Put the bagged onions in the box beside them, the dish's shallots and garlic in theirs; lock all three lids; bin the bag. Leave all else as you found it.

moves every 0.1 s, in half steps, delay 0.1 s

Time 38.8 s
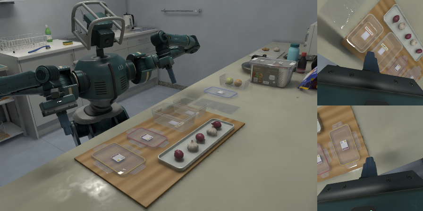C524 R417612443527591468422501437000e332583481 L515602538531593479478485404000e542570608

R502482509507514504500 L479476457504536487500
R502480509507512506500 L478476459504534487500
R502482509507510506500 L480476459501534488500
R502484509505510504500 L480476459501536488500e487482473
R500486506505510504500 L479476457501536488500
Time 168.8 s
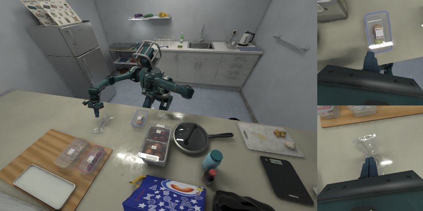C544 R362673402490590457402500522001e369645497 L469660416482595475419500559000e549632417

R500502500
hold
hold
R501514496500498500540
R502528491500498500540
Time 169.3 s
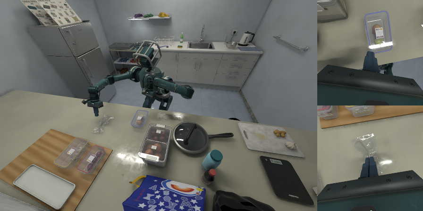C544 R361673402490590457402500521002e368644498 L469660416482595475419500559000e549632417

R502536488500498500540
R502534488500496500540
R501534490500496500540
R501534490500496500540
R501534490500496500540
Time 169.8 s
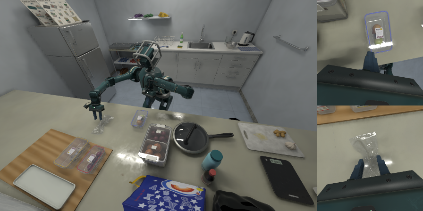C544 R362682399492590457402500519042e369648497 L469660416482595475419500559000e549632417

R502534488500498500538
R502532488500498500500
R503532490500496500500
R502532491
R501530493500498500500
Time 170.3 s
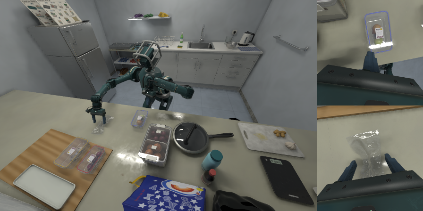C544 R362691396493590457401500516085e370653494 L469660416482595475419500559000e549632417

R501526496
R500524500
R500522500
R500518500
R500512500
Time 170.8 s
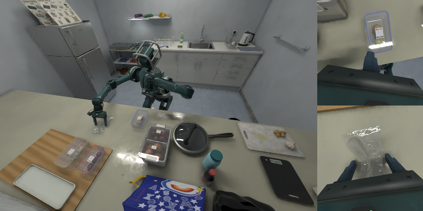C544 R362698396493590457401500515085e371656494 L469660416482595475419500559000e549632417

hold
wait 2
R500502500500500500460
R500502500500500500460
R499500502500500500460
R497500500500500500460
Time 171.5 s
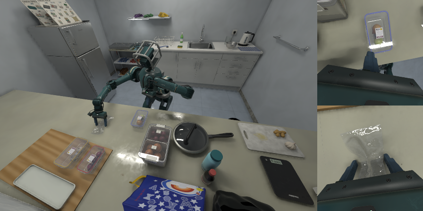C544 R363698396494590457401500515069e370657494 L469660416482595475419500559000e549632417

R500500500500500500460
R501500498500500500490
R500500500500500500490
R500500500500500500460
R500500500500500500490
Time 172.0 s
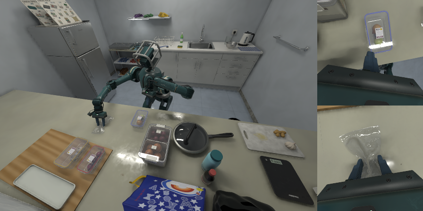C544 R362698396494590457401500515039e370657494 L469660416482595475419500559000e549632417

R500500500500500500490
R501500498500500500490
R500500500500500500490
R500500500500500500491
R500500500500500500492
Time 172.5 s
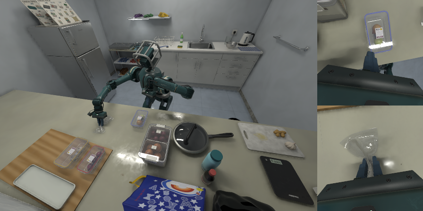C544 R362698396494590457401500515015e371657494 L469660416482595475419500559000e549632417

hold
R500500500500500500495
hold
hold
R500496500
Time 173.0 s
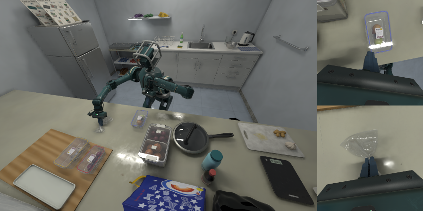C544 R362698396494590457401500515002e371657494 L469660416482595475419500559000e549632417

R500468500
R500434500
R499408502
R495400506500502500500
R481408528499512502500
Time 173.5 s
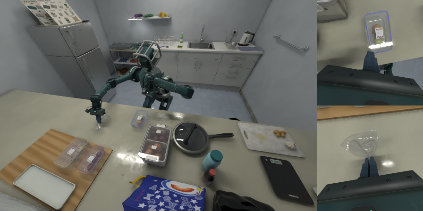C544 R362684396494590457401500515002e372648493 L469660416482595475419500559000e549632417

R466426555500520503500
R452454578500528500500
R446478588500532500500
R441490594500534500500
R441492597500534500500
